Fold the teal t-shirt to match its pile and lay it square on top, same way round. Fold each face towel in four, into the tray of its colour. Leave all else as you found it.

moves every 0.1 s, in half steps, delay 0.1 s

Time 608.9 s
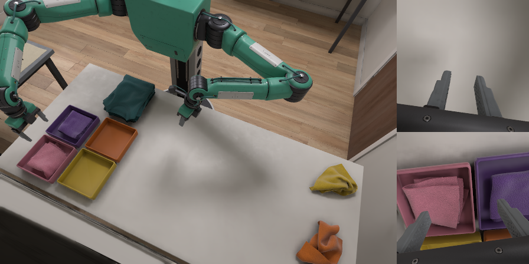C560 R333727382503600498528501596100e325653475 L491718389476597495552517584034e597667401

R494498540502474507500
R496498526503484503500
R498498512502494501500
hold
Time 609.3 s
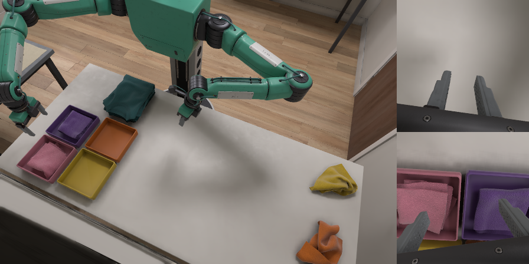C560 R332727388500600500515500599100e323652479 L491718389476597495552517584034e596667401

hold
hold
hold
R534486498500486500500
R568474495500474500500e512482481
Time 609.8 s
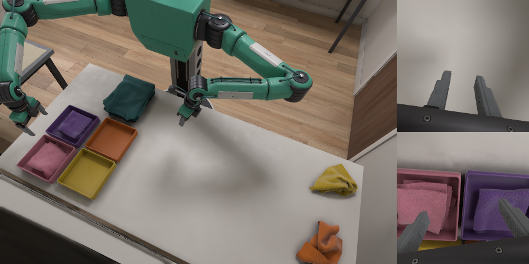C560 R337725387500600500509500600100e324652478 L491718389476597495552517584034e596667401

R587466495500468500500
R587466497500468500500
R585466496500468500500
R576468496500470500500
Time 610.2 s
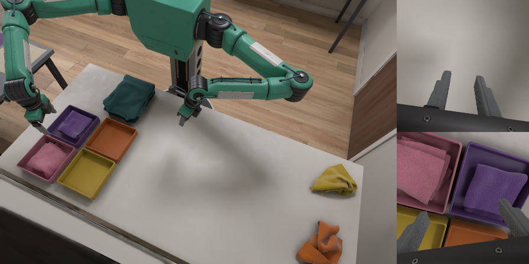C560 R353719386500600500489500599100e326647474 L491719389476597495552517584034e596667401

R549480498500482500500
R518492501
hold
hold
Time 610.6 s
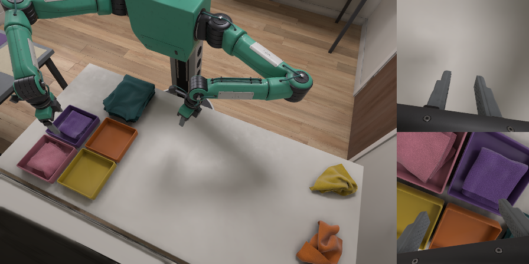C560 R359717386500600500481500598100e328646472 L491718389476597495552517584034e596666401

hold
hold
R500500500
hold
hold
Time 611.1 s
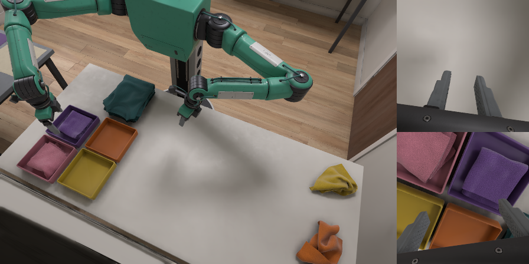C560 R359717385500600500481500598100e328646472 L491718389476597495552517584034e596666401

R499498502
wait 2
R480512498499512502497
R457524496499524504500
R445532494501528504497
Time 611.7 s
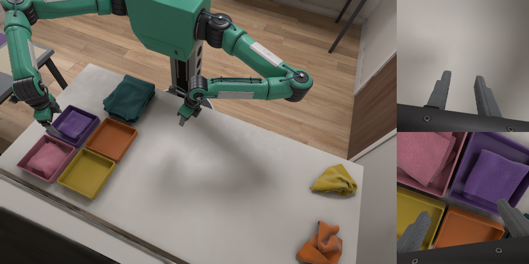C560 R353720384498600500492500600094e328647472 L491718389476597495552517584034e596666401

R446532492501530504500e504508493
R448530493498530506497e503512490
R448528493498530506500e502514492
R445530494498530506497
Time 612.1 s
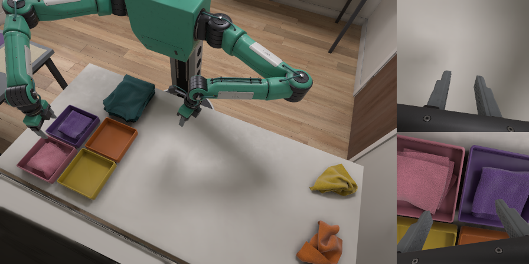C560 R343726382495600501511500599091e328650471 L491718389476597495552517584034e596666401

R449532495501528504500
R458536494500526506497
R469542493502522507500
R475544493502520507497
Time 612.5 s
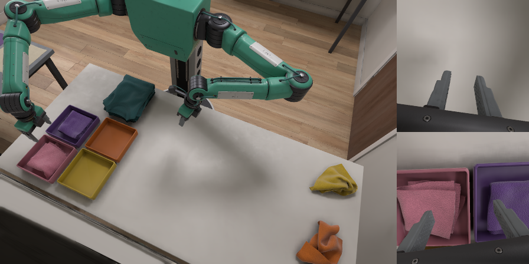C560 R334735381492600503530499595085e329654469 L491718389476597495552517584034e597666401

R477542493500520506500
R476544495500520506497
R476540495502518507500
R484524497501512504497
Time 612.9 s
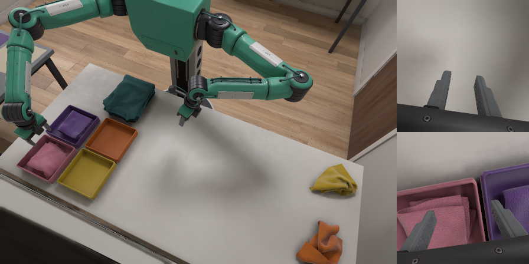C560 R329744379488599506543500590079e332659464 L491718389476597495552517584034e597666401

hold
R501498502500500500497
R501498502
R501500502500500500497
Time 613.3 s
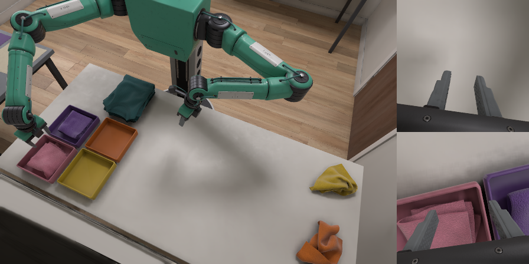C560 R329745379488599507545500589073e332660464 L491718389476597495552517584034e597666401

hold
R499498502500500500497
hold
R501498502500500500497
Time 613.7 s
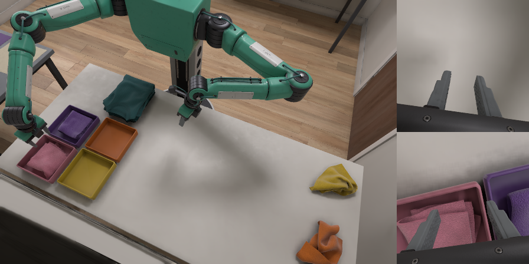C560 R328745379488599507545500589067e332660464 L491718389476597495552517584034e597666401

R501498502
R499498502498500501497
hold
R499498502500500500497
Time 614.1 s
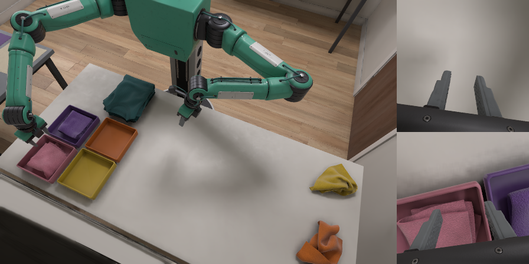C560 R328745379487599506545501589058e332660464 L491718389476597495552517584034e597666401

R501498502
R501498502500500500497
hold
R499498502500500500497
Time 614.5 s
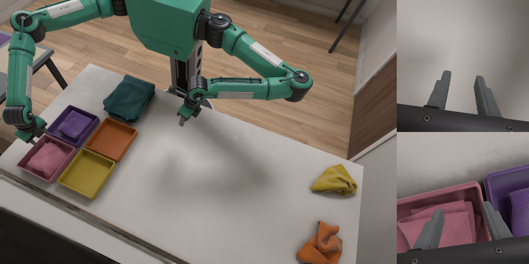C560 R329745379487599506545500589055e332660464 L491718389476597495552517584034e597666401

hold
R501498502500500500497
hold
R499498502500500500497
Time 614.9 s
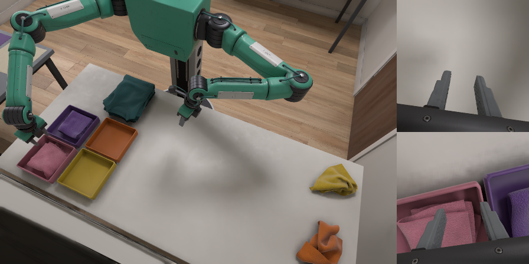C560 R329745379487599506545500589049e332660464 L491718389476597495552517584034e597666401

hold
R501498502500500500497
hold
R499498502500500500497
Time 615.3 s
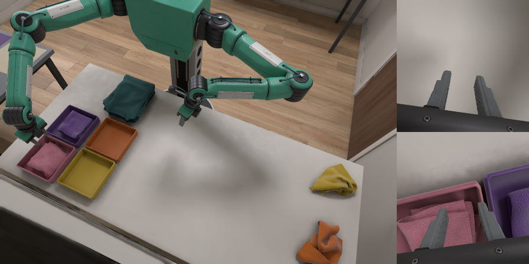C560 R329745379487599506545500589040e332660464 L491718389476597495552517584034e597666401

hold
R501498502498500499497
R501498502
R499498502500500500497
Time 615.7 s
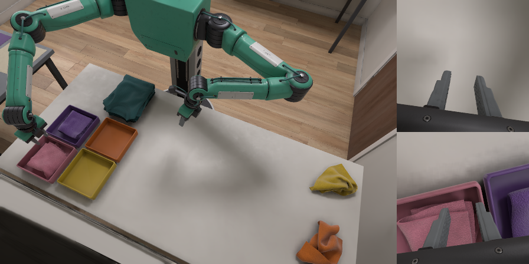C560 R329745379488599506545500589037e332660464 L491718389476597495552517584034e597666401

R499498502500506500500
R494498505498520499500
R492498506496532499500
R489498507496536499500
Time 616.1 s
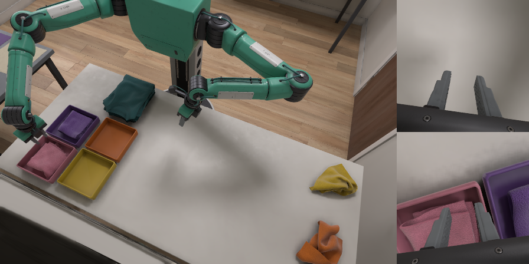C560 R328745379489599506556501583034e332660464 L491718389476597495552517584034e597666401

R492498506496538499500
R492498506496538499500
R492496506496536499500
R490496505496536499500
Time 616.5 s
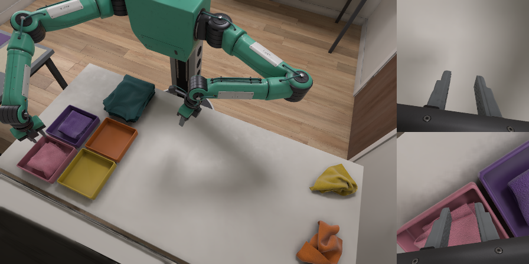C560 R326745380492599507579502562034e331661465 L491718389476597495552517584034e597666401

R490496505496538499503e502496499
R492498506496538499500
R492496506496538499504
R492498506496538499500
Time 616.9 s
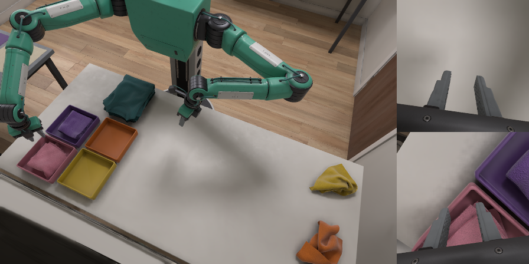C560 R324745381495600506593503537041e330660466 L491718389476597495552517584034e597667401

R490498505496536499504
R491498503496536499500
R493498504496536499505
R492498506496538499500
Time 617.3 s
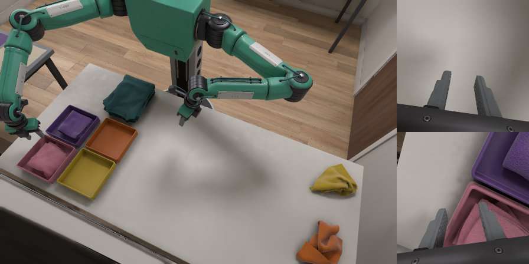C560 R322745381497600505599503515050e329660467 L491718389476597495552517584034e597667401

R490498505496538499505
R490496505496538499500
R490498505496536499504
R490498505496536499500
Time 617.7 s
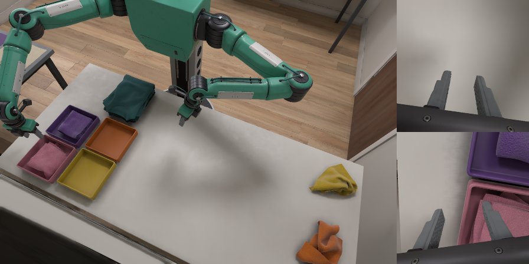C560 R319745382499600503599501484059e328660469 L491718389476597495552517584034e597667401

R492498506496536499505
R493496504496538499500
R493496504496532499500
R495498503498518499500
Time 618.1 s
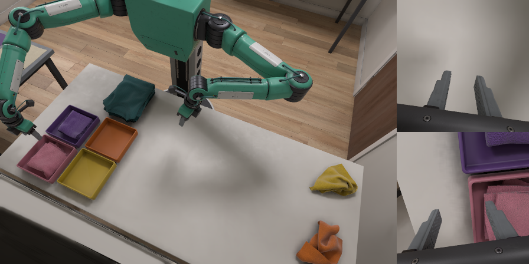C560 R318744382500600500592500462064e327660471 L491718389476597495552517584034e597667401

hold
R501498502
hold
R499502504
R497516503
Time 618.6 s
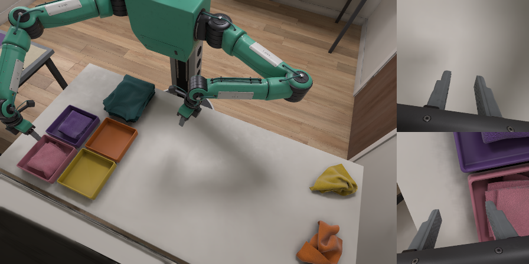C560 R318744382500600500591500459064e327660471 L491718389476597495552517584034e597667401

R495530503
R495536503
R497528503
R499514504
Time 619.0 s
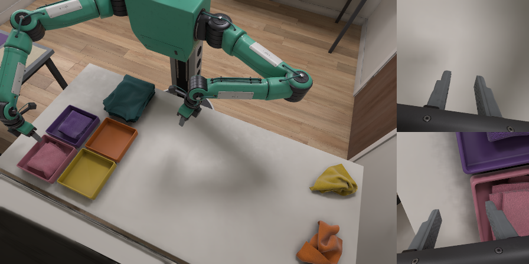C560 R317752383500600501591500459064e328664470 L491718389476597495552517584034e597667401

hold
hold
hold
hold
R499510502
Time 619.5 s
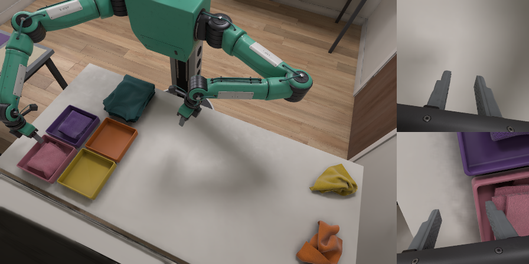C560 R317752383500600500591500460064e328664470 L491718389476597495552517584034e597667401

R499524502
R501530502
R502528501
R502516501
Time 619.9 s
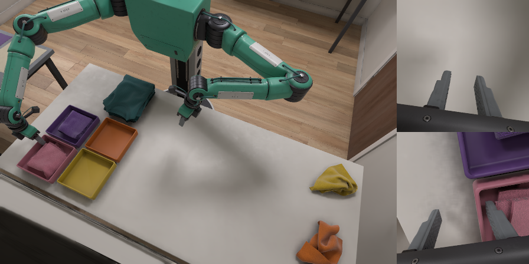C560 R316758382500600501591500459064e329668469 L491718389476597495552517584034e597667401

R501504502
hold
hold
R506498502499502502500
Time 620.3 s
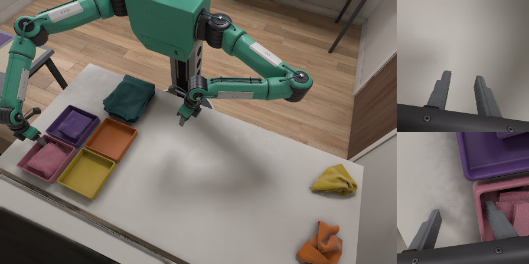C560 R317758383500600500591500460064e329668468 L491718389476597495552517584034e597667401

R512498502499504502500
R515498500500506500500e507494492
R515498500500508500500
R515496498500506500500
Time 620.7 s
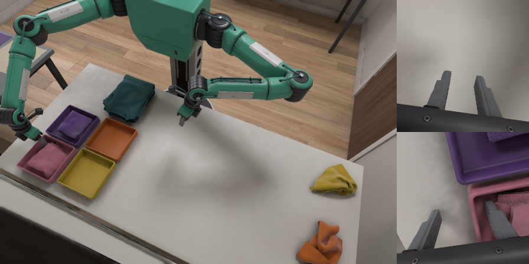C560 R319759382500600500590500456064e329667468 L491718389476597495552517584034e597666401

R515498500500506500500
R515498500498506499500
R514498502498506499500
R514498502500506500500
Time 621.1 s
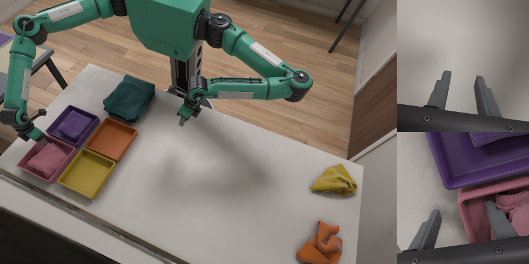C560 R322759382500600500588500452064e329666468 L491718389476597495552517584034e597666401

R515498500500506500500
R515498498500506500500
R513498500500506500500
R510498503500504500500
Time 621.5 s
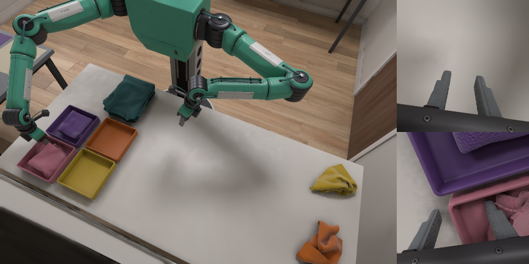C560 R325759382500600500585500448064e329666467 L491718389476597495552517584034e597666401

hold
hold
hold
R493498502
R489496503500498500500
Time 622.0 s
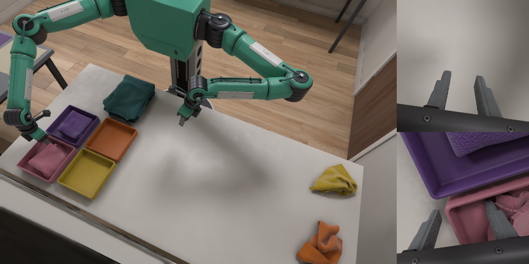C560 R325758382500600500585500447064e329666467 L491718389476597495552517584034e597666401

R486496506500496500500
R488496507500496500500
R488496507500496500500
R488494505
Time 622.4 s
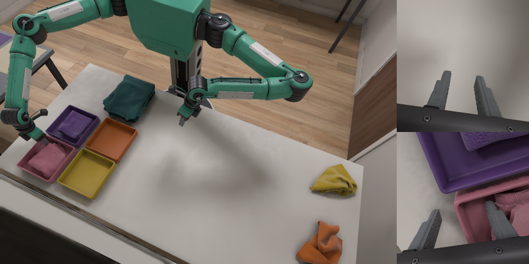C560 R322758382500600500586500450064e329666468 L491718389476597495552517584034e597666401

R491478503500496500500
R493462502500494500500
R496452501500494500500
R498450501500494500500
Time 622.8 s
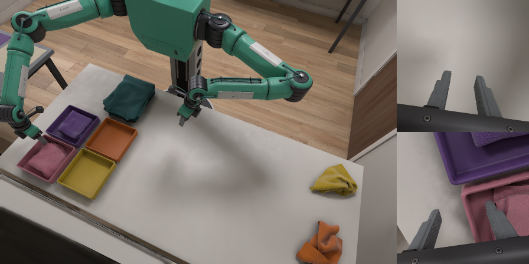C560 R320750383500600500588500453064e328663470 L491718389476597495552517584034e597666401

R498450501500494500500
R498454501500492500504
R504464501500482500500
R511474499500472500503
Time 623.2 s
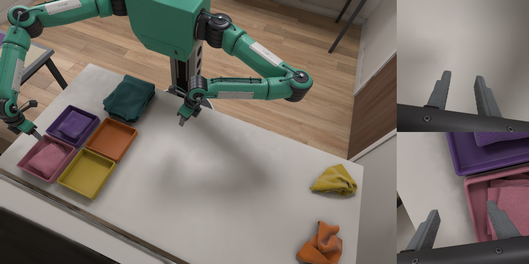C560 R320742382500600500593500463071e327659471 L491718389476597495552517584034e597666401

R515478498500466500500
R515480498500464500504
R513480500500464500500
R513480500500464500504
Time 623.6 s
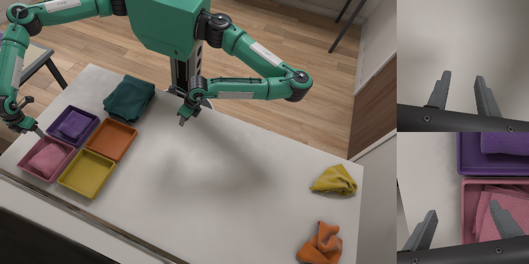C560 R323739382500600500599500485075e327657472 L491718389476597495552517584034e597666401

R515480500500466500500
R515480500501466498503e505492491
R513478500501464498500e506488493
R513478500500464500504
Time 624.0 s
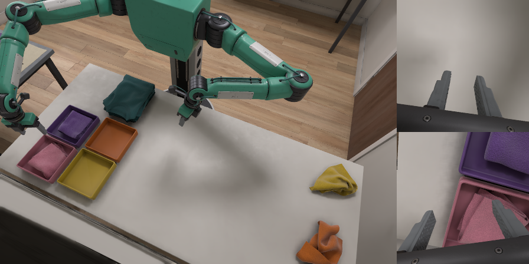C560 R326735381500600500599500511082e327655472 L491718389476597495552517584034e596666401

R515480500500466500500
R515478500500466500504
R513480500500466500500
R515480500500464500500
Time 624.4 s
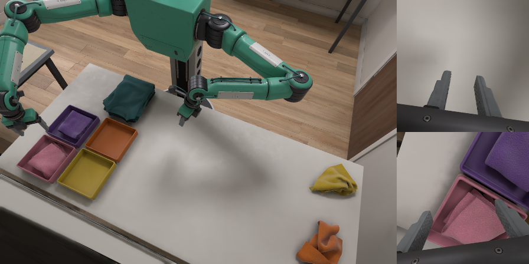C560 R328731381500600500593500536090e327653472 L491718389476597495552517584034e597667401

R518484501500464500500
R522486504500466500503
R522488504500466500500
R524486505500464500500
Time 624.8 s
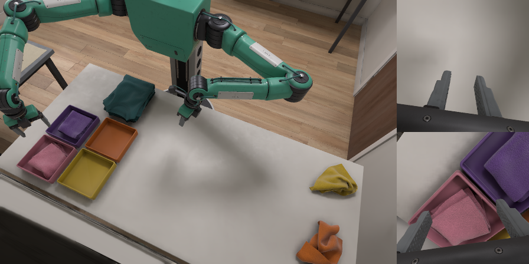C560 R332728381499600500581500558093e327652472 L491718389476597495552517584034e596667401

R524486505501464498500
R523486507501466498504
R523486507500466500500
R522486504500464500500
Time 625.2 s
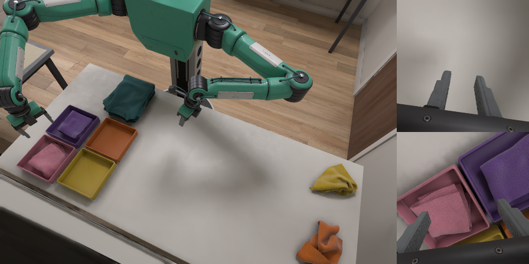C560 R337725382500600500563500577097e327651473 L491718389476597495552517584034e596667401

R524486505500464500500
R524486505500464500503
R524486505500466500500e504492495
R522488504500468500500e504494495
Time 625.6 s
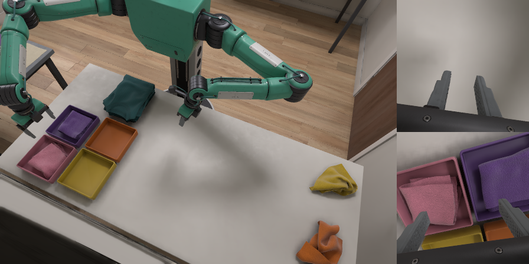C560 R343722382500600500538500592100e327650473 L491718389476597495552517584034e596667401

R513492504500478500500e504496495
hold
hold
hold
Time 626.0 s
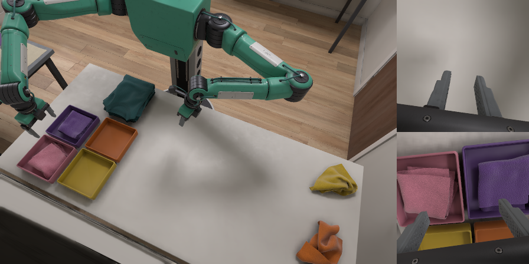C560 R344722382500600500532500595100e327649473 L491718389476597495552517584034e596666401

B500502500
B499508500
B499516500
B498525500
B497534500
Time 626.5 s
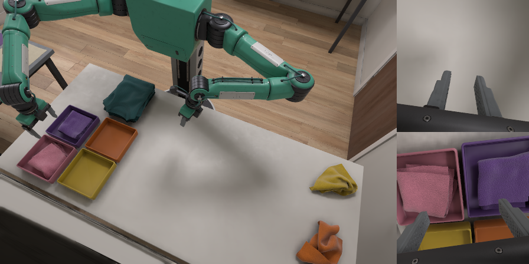C560 R347722381500600500532500595100e333649471 L494718388476597495552517584034e602666399

B496542500
B496549500
B495554500
B494561499
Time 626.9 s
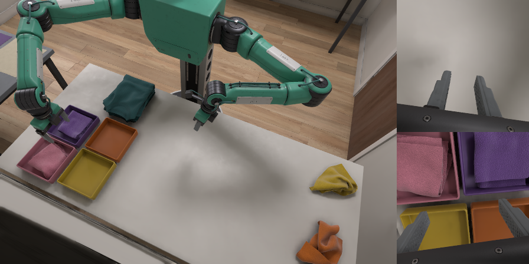C560 R368722374500600500532500595100e352649465 L515718381476597495552517584034e621666393

B494565499
B494568500
B494571501
B494572500
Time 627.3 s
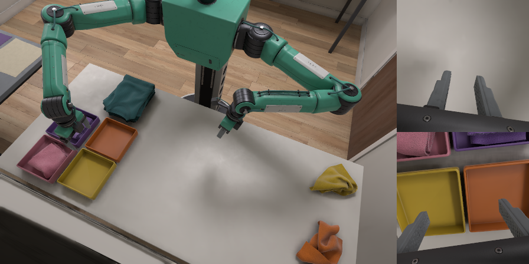C560 R392722366500600500532500595100e379649456 L539718373476597495552517584034e648666383

B494572500
B493572500
B493570500
B494565500
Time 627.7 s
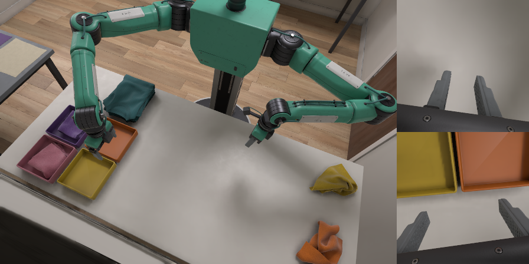C560 R421722357500600500532500595100e407649446 L568719363476597495552517584034e677666374

B495561500
B495556500
B496550500
B496544500
